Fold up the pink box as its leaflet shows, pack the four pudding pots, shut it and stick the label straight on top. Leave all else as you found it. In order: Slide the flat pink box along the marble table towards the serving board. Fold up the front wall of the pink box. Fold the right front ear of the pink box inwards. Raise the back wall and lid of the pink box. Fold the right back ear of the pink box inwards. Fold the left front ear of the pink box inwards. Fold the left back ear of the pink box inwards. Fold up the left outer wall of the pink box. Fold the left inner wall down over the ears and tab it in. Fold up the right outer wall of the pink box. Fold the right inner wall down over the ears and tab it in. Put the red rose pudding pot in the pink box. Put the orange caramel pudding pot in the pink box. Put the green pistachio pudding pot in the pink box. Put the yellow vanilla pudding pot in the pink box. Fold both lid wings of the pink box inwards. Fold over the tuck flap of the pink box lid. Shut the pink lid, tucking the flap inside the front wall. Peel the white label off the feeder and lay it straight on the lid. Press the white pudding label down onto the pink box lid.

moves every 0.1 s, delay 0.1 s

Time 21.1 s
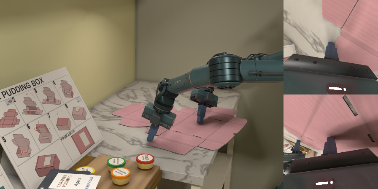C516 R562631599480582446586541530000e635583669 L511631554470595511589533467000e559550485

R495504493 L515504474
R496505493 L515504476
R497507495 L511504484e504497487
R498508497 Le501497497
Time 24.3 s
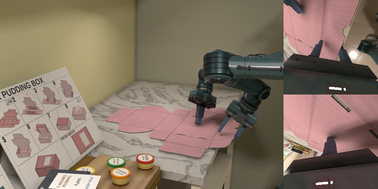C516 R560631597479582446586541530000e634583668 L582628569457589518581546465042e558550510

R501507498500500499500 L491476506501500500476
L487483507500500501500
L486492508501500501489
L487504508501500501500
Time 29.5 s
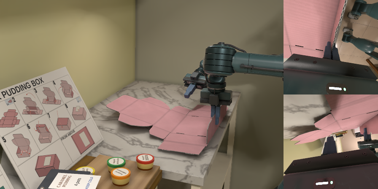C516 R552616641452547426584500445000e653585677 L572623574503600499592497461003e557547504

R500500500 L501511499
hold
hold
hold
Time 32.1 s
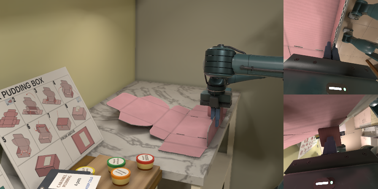C516 R579622618476537410597500474000e664590677 L572623574503600499593497463003e557547504

R496501465498495500500
R502500470498495501500
R503500482
R501501493499499500500
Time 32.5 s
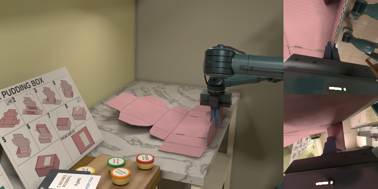C516 R578622604483535408598500482000e659593673 L572623574503600499593497463003e557547504

hold
R500501501
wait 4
R500501502
hold
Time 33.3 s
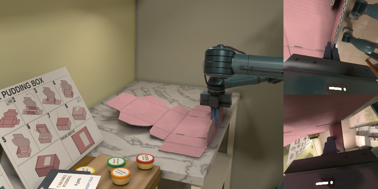C516 R578622603483534408598500482000e659594673 L572623574503600499593497463003e557547504

hold
R500501501
hold
R500501505500501500500
R498499523501506500500
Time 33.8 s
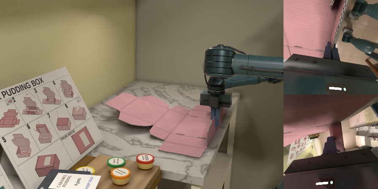C516 R578622604483534408598500482000e660593674 L572623574503600499593497463003e557547504

R496497543502511500500
R494496552502514499500
R491497553502515499500
R483498551502515499500
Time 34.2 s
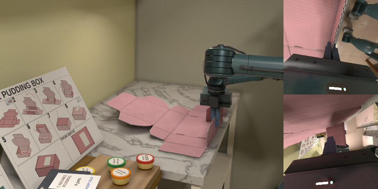C516 R576621622468537413594500466000e668588678 L572623574503600499593497463003e557547504

R476499550502515499500
R472500549502515499500e493494503
R469501547502515499500e488494502
R465503543502515498500e482499498
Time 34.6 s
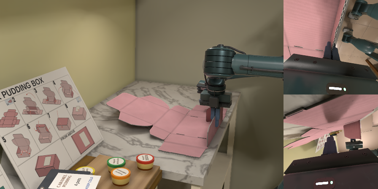C516 R566621643450541423584500446000e666586679 L572623574503600499593497463003e557547504

R461506536501515498500e475503495
R455510527501514499500
R450514519501512499500
R449516515501511498500
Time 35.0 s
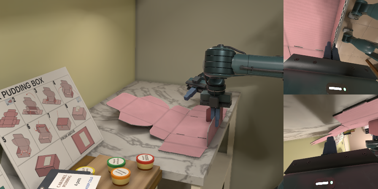C516 R548624656436543436571500430000e652588675 L572623574503600499593497463003e557547504

R450515511502511498500
R457512498502508499500
R465508483
R474505473500500501500
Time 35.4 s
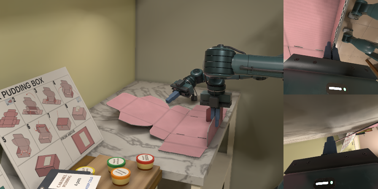C516 R528629658430545445562500421000e636589666 L572623574503600499593497463003e557547505

R481501467499498501500
R490492469498494502500
R496481474497490503500
R503470482497486504500e491488501
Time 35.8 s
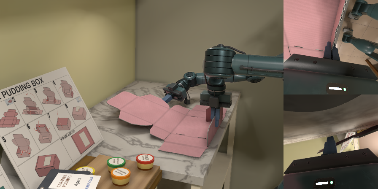C516 R522627646432543440566500425000e631589662 L572623574503600499593497464003e557547505

R508463485496483504500
R514463489495482504500
R518466489495482504500
R522471487496482503500
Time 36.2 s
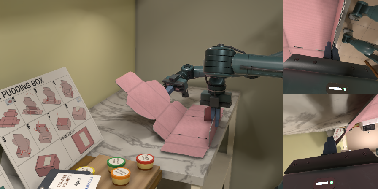C516 R527613640447535423582500443000e628584663 L572623574502600499594498465003e557547505

R526475485496482502500
R531481482496482502500
R535486479497483502500
R537493477497485501500e518505511
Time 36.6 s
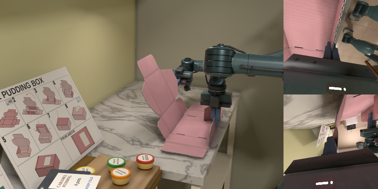C516 R539604634466530411594500465000e631583666 L572623574502600499594498465003e557547505

R536499477498487500500 L502506500499504500500
R530504482499491500500 L503507499501504506500
R522506488500495500500 L505507498504503512500
R517507492 L505508498505503514500
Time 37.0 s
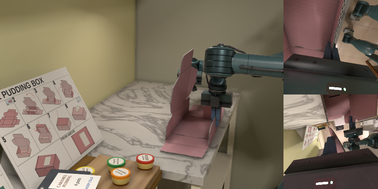C516 R553604627480528406598500479000e639586670 L572623574496600501593505465003e558545504

R516508492501498499500 L505509498505504514500
R516510492501498499500 L505509498505504514500e500497506
R515510493 L505509497506503515500
R515510493501499500500 L504509497506503514500
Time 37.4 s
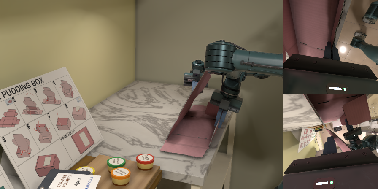C516 R560607624482529406598500481000e645588672 L575623574472595510589530466003e558543507

R515509493 L504508497505503514500
R515509492 L504507498505502514500
R514509493501500499500 L503506498505502513500
R509506495 L502505499503502507500
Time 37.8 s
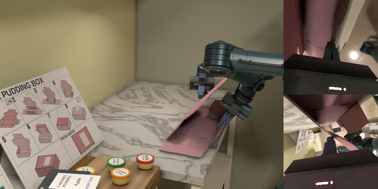C516 R567611621483530406598500482000e652590674 L577624573450584519578554469003e558547513

R503502498
L499503500
R497501501
R484502505499500500500
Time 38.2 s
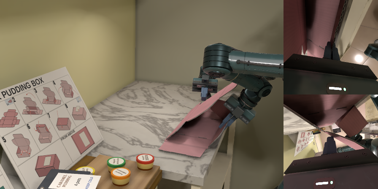C516 R568611620483531407598500482000e652590674 L578624572446582521576558469003e558547514

R468504511
R461508514499501500500
R462512514500503500500 L498503500499500498500
R468521515503506500500 L496503501496500493500
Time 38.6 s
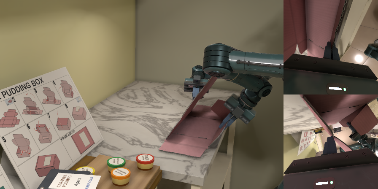C516 R556613625482529406598500481000e638589667 L578624572447582521576558469003e558547514

R473536515506509498500 L495504502493500487500
R484539510507508497500 L493504502492500483500
R496535504 L493505502492500483500e500493488
L493506502492500483500
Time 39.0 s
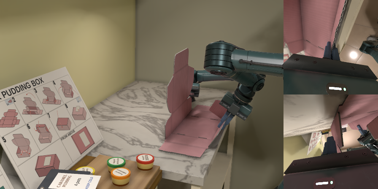C516 R547622629474533409596499472000e633590663 L576624573463592515585540465003e558543508

R500500501501500500500 L493507502492500484500
L493507502492500484500
L493507502492500484500
L493507502492500485500
